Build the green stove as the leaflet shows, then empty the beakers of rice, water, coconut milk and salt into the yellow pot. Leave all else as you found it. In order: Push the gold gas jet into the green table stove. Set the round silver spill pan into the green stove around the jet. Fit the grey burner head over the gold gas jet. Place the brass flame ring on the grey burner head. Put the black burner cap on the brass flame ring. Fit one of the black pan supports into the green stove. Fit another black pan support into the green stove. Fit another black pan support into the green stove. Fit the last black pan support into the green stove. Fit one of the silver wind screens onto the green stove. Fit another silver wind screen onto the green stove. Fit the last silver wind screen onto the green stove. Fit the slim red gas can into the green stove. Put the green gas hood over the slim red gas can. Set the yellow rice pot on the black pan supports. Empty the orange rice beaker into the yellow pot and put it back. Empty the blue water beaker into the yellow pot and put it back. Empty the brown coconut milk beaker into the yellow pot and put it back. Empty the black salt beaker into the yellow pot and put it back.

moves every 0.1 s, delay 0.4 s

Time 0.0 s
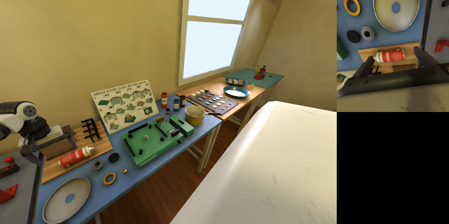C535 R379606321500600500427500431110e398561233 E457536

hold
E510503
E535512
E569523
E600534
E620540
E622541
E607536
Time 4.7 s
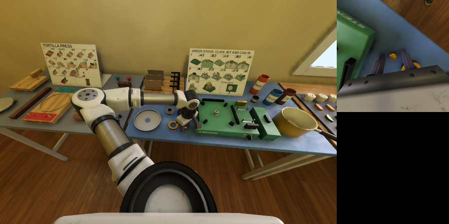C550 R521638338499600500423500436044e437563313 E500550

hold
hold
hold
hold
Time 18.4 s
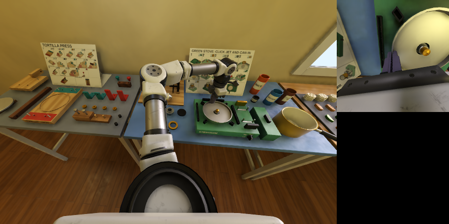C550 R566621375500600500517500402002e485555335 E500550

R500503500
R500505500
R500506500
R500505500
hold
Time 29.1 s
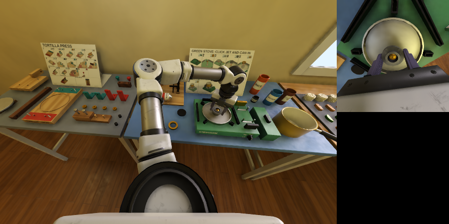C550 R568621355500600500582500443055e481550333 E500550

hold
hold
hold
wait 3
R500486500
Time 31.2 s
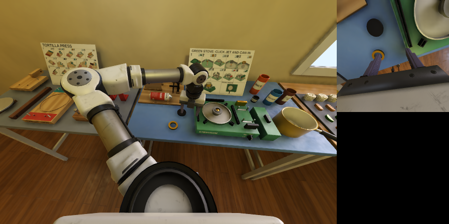C550 R523615345501600500597499476068e442547313 E500550

R493513498
R500507500
hold
hold
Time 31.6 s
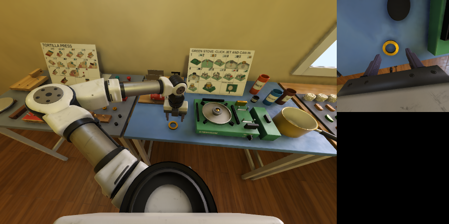C550 R505624341500600500600500491068e428550299 E500550

R500500500
R500502501500500500508
R500512501
R500522502
R500525501
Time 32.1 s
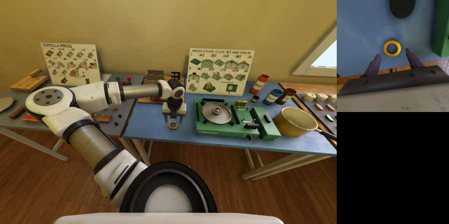C550 R505627341500600500600500490068e427551299 E500550

R500521501
R499512500
hold
hold
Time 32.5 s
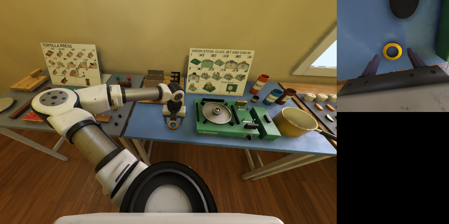C550 R505631342500600500600500491076e427554300 E500550

hold
R500500500500500500460
R500500500500500500460
R500500500500500500460
R500500500500500500460
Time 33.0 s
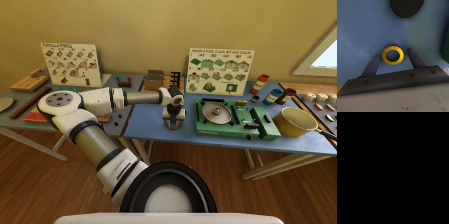C550 R505637342500600500600500491076e427557301 E500550

R500500500500500500460
R500500500500500500490
R500500500500500500490
R500500500500500500490
hold
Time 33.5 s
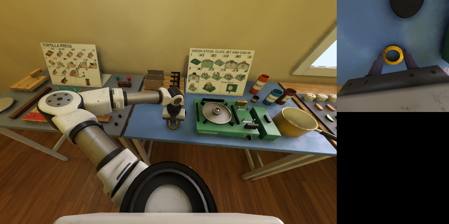C550 R505637342500600500600500490051e427557301 E500550

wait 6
R500493500
R503485501500499500500e500496499
R515476503500495500500
R529470506500492500500
R540466509500489500500
R546466510500487500500
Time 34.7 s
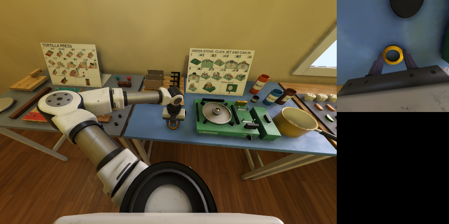C550 R505636342500600500600500490051e427556301 E500550

R551469510499487500500
R554474511500487500500
R556480512500487500500
R557485512500486500500
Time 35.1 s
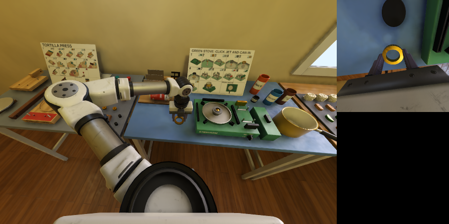C550 R515624344500600500600500501051e434551307 E500550

R559490512500487499500
R558495512501487499500
R552498511501489500500
R542500509500491500500
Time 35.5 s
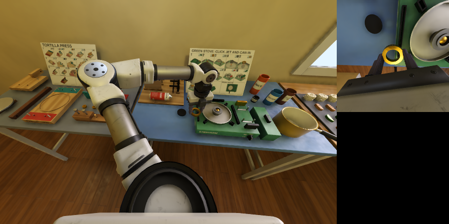C550 R538613349499600500598501521051e453544320 E500550

R524505505
R507509502
R500506501
R499502500
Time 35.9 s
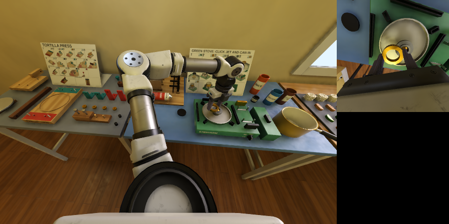C550 R562610353500600500592500538051e475542329 E500550

hold
hold
R500501500500499500500
R500502501
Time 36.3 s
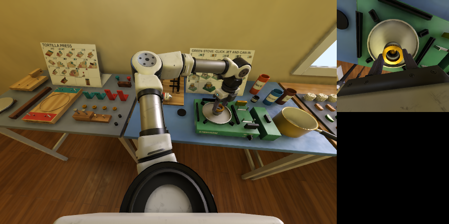C550 R568612355500600500591500542051e482544331 E500550

R500502500
R499502500
R499502500
hold
hold
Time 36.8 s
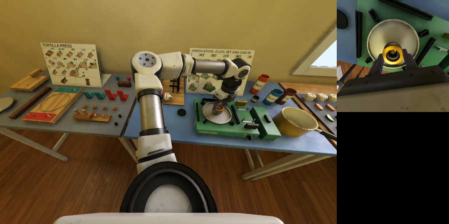C550 R568613355500600500590500543051e481544331 E500550

hold
hold
R501501500501501500500
R501504500
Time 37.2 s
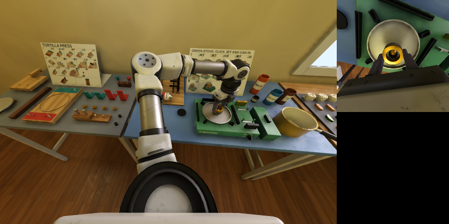C550 R568614355500600500590500543051e481544331 E500550

R500506499
R500504499
R500501500
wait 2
R500501500500500500525
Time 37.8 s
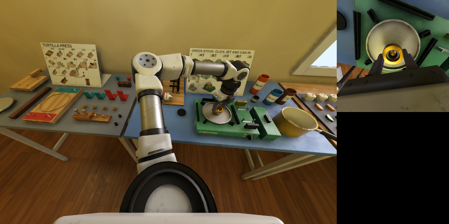C550 R568615355500600501591500542051e481545332 E500550

hold
hold
hold
hold
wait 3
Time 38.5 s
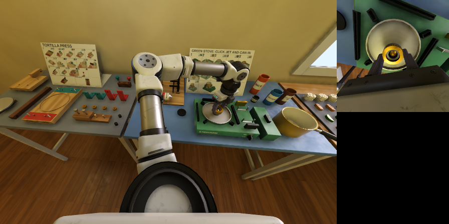C550 R568616355500600501591500542059e481545332 E500550

R500492500
R498483501
R485478504500497500500e485501497
R468480507500494500500e470507495
R454488510499492500500e459506490
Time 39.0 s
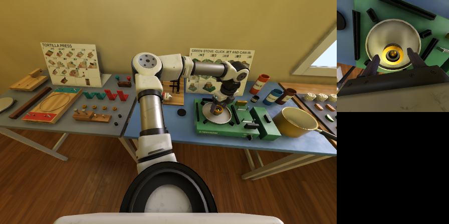C550 R568616355500600501591500542076e481545332 E500550

R446497512499492500500
R444508512500493500500
R445517512500493500500
R447525511500492500500
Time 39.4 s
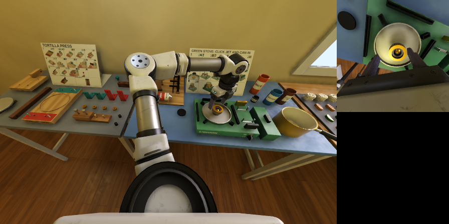C550 R561608356500600501589500546076e475545330 E500550

R450529511500492500500
R458529509500494500500
R467526507500495501500
R482520504
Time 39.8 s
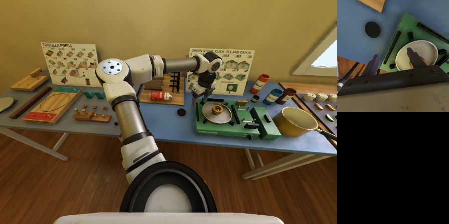C550 R539610361500600500583499555076e456547323 E500550

R493514501
R500507500500500500500
R500502500
hold
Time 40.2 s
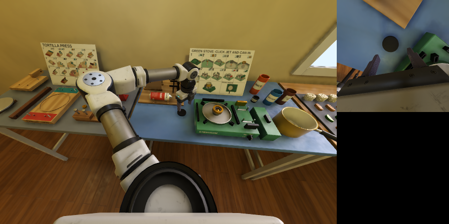C550 R520622365500600500578500563076e445552317 E500550

R500500500
R501502500
R501511501
R501520502
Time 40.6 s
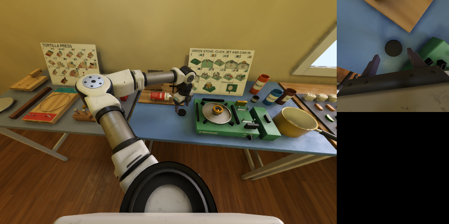C550 R519626365500600500577500564076e444554317 E500550

R501523502
R501520501
R501511500
hold
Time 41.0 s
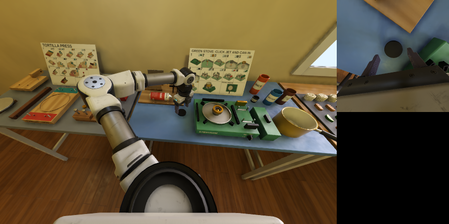C550 R519629366500600500577500564076e444555317 E500550

R500500500
hold
R500500500500500500460
R500500500500500500460
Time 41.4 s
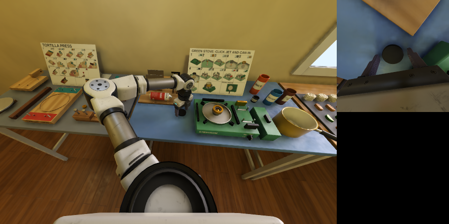C550 R519636366500600500577500564076e445559319 E500550

R500500500500500500460
R500500500500500500460
R500500500500500500460
R500500500500500500490
R500500500500500500490
R500500500500500500490
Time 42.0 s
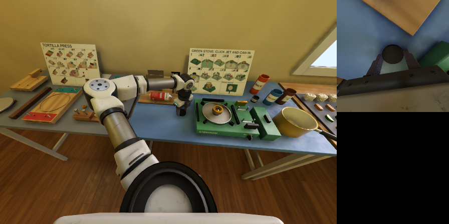C550 R519636366500600500577500564057e445559319 E500550

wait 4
R500493500
R501484500
R508470498500497500500
R518458496499494500500e509482502
R530453493500493500500
R540456491500492500500
R549465489500491500500
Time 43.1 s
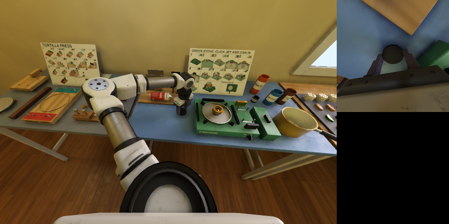C550 R519633366500600501577500564056e445557318 E500550

R556474487499491500500
R560485486500492500500
R561493486500493500500
R555499487500494500500
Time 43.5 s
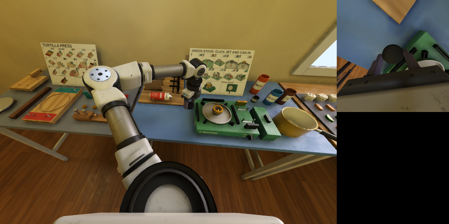C550 R531615363500600500570500571056e452548321 E500550

R545501489500495500500
R526505494500497499500
R509508498
R500506500
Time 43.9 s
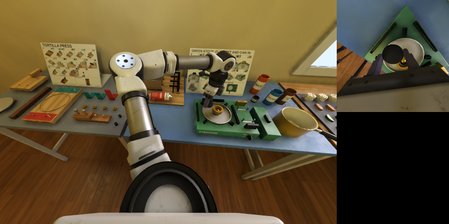C550 R555607358500600500561500579056e471543328 E500550

hold
hold
R500501500
R500503500
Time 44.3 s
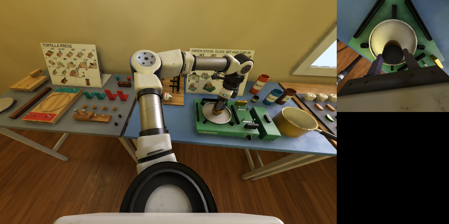C550 R568609355500600500557500582056e481543331 E500550

R500503500501500501500
R500503499
R500502499500500500500
hold
hold
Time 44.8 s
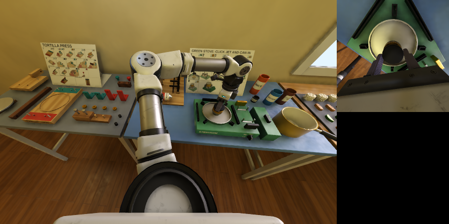C550 R568610355500600500557500582056e481544331 E500550

hold
R500499501
R499500502
R499504501
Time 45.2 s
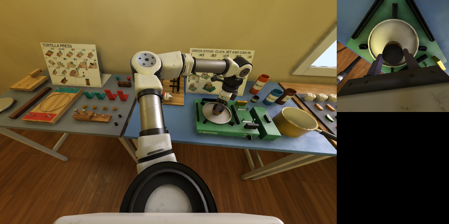C550 R568611354500600500557500582056e481544331 E500550

R500507500
R501506500
R500502500
hold
hold
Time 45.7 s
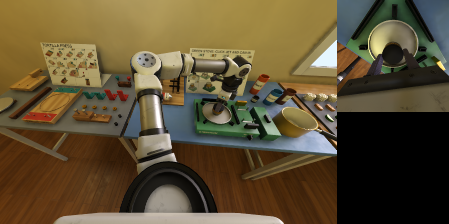C550 R568612355500600500557500582056e481544331 E500550

R500501500500500500512
hold
hold
hold
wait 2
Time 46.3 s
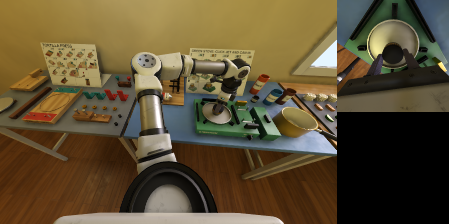C550 R568613355500600500557500582056e481545332 E500550

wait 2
R500493500
R497486503500499500500
R485482517500495500500
R471483532500491500500
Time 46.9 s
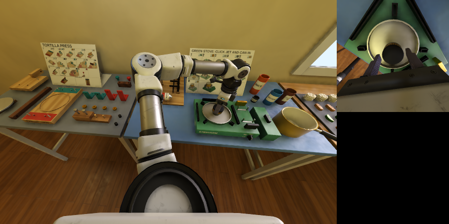C550 R568613355500600500557500582068e481545332 E500550

R460487543500489500500e478502495
R455492548500488500500
R453497550500487500500
R454500550500487500500
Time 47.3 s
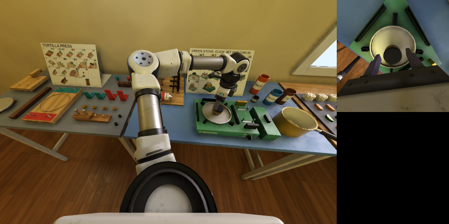C550 R564608360500600500553500585068e479543331 E500550

R454503550500488501500
R454506550500488501500
R454508550501488500500
R455509549501488500500
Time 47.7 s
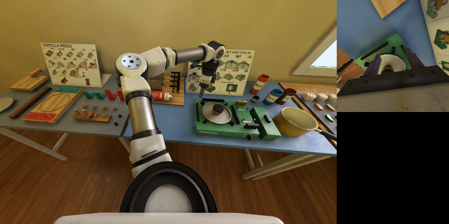C550 R545604379501600500538500593068e471544329 E500550

R460508545501489501500
R467509537500491501500
R481510521500494501500
R494510507
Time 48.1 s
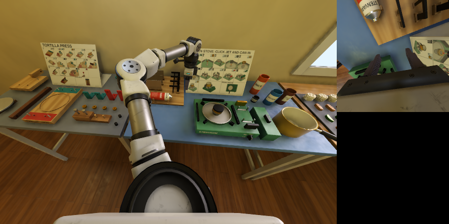C550 R528606398500600500523500597068e469549329 E500550

R501506501501500500500
hold
hold
hold
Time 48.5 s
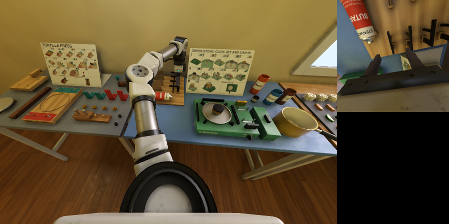C550 R514611413500600499509501600068e474554332 E500550

R501500500
hold
R501500500
R501500500
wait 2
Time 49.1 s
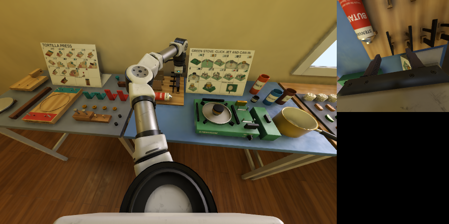C550 R514612413500600500509500600068e473555332 E500550

R502514498500500500460
R503528497500500500460
R502534498500500500460
R500529500
R500517500500500500463
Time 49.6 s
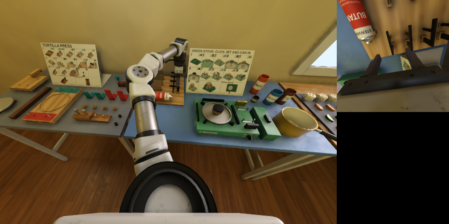C550 R514612413500600500509500600068e473555333 E500550

hold
hold
hold
hold
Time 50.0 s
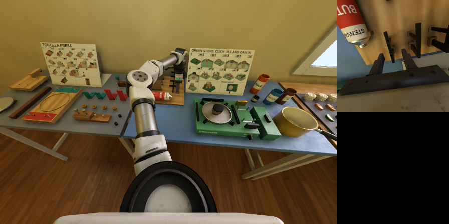C550 R515624412500600500509500600048e472560333 E500550

hold
hold
hold
R499500500
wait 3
R500500500500500500474
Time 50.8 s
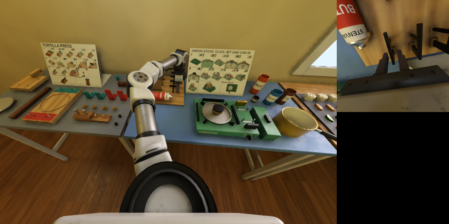C550 R515625412500600500509500600026e472561333 E500550

hold
hold
hold
hold
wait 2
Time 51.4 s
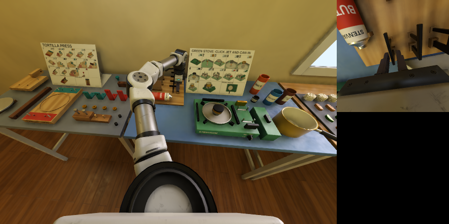C550 R515625412500600500509500600013e472561333 E500550

hold
R500488500
R501478498500502500500
R506476486500513500500
R513481473500526500500
R518483463500536500500
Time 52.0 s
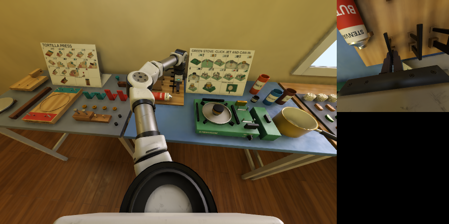C550 R515625412500600500509500600006e472561333 E500550

R521483457500541500500
R522484454499543500500
R523485453499544500500
R523488453499544499500
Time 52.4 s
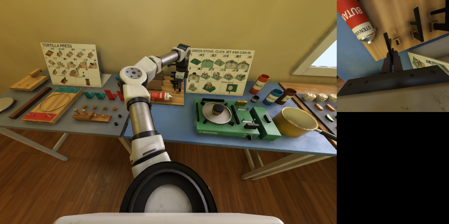C550 R518616405500600501534500594006e468555331 E500550

R523490453499544499500
R523493453500544500500e492501496
R523495452500544500500
R523497452499544500500
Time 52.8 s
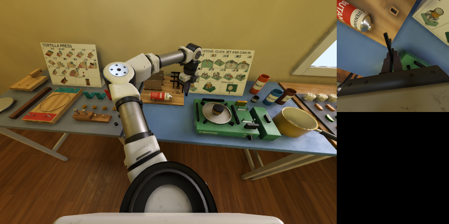C550 R527610386500600501583500556006e461550326 E500550

R523498452499544500500
R524499451500543500500
R523500453500542500500
R520500459499536500500
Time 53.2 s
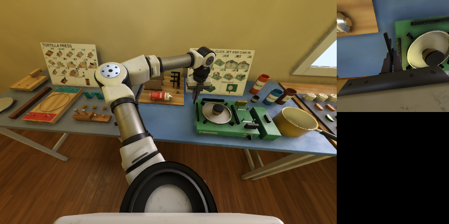C550 R537607366500600501600500495006e457549324 E500550

R515501468499529500500
R509504482499516499500
R503508494
R500507500500501500500
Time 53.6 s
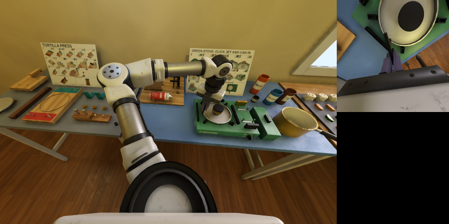C550 R546607346500600501578500438006e458550325 E500550

hold
R500500500500500500500
R500499500
hold
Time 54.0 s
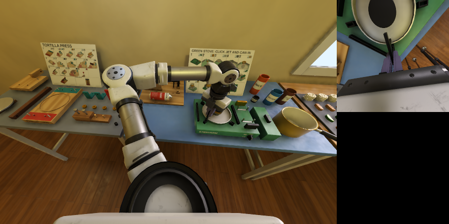C550 R550609340501600499564499423006e460552327 E500550

R500501501500499500500
R500502501
R500503500
R500503500
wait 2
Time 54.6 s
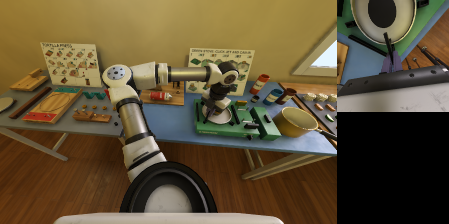C550 R550610340500600499564499423006e460552327 E500550

hold
R500503500
R500506500
R500512499500501500500
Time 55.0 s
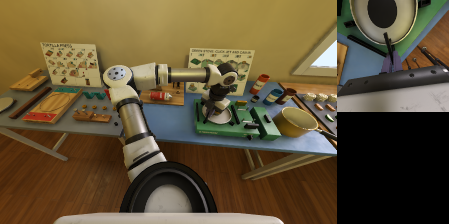C550 R550611340500600499565499424006e460552327 E500550

R501516499
R501511500
R500504500
hold
hold
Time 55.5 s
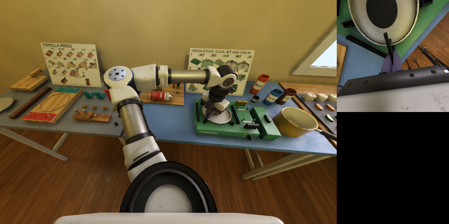C550 R549613340500600500564500423006e460554327 E500550

R500501500500500500520
hold
hold
hold
